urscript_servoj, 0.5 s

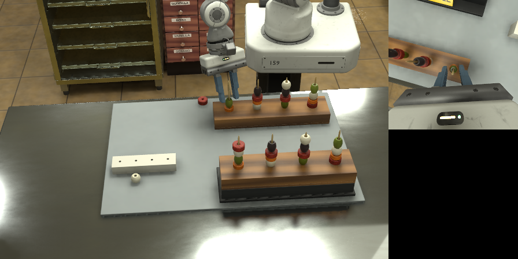R joints 36 16 134 47 27 77, 429 -179 988, 34 16 -93, 43 -90 0, 29. Torso joints 554. Camera 1651 -162 1930, -75 -7 -65, -6 100 -4
servoj([0.6315, 0.2806, 2.3406, 0.8152, 0.4675, 1.3387])
rq_move(189)
set_torso([0.554])

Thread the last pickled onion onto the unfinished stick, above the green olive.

servoj([0.6313, 0.0941, 2.1900, 0.5072, 0.7229, 1.7391])
